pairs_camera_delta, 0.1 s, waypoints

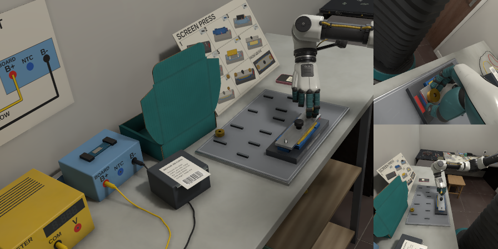R 363 -43 1315, 11 84 52, -15 53 -83, 31, tips 15 24 124, 24 69 125, 6 70 126, -10 40 65, -22 39 59. Base. Camera 771, -12 -84 -53

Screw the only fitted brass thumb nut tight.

position x=+1 y=+0 z=+1 rotation rx=+0.1 ry=-0.9 rz=-1.3 grip=-1 thumb thumb_x=+0 thumb_y=+0 thumb_z=+0 index index_x=+0 index_y=+0 index_z=+1 middle middle_x=+0 middle_y=-1 middle_z=-1 ring ring_x=+0 ring_y=+0 ring_z=+1 little little_x=+0 little_y=+0 little_z=+0 | base forward=+0 left=+0 turn_left=+0.0
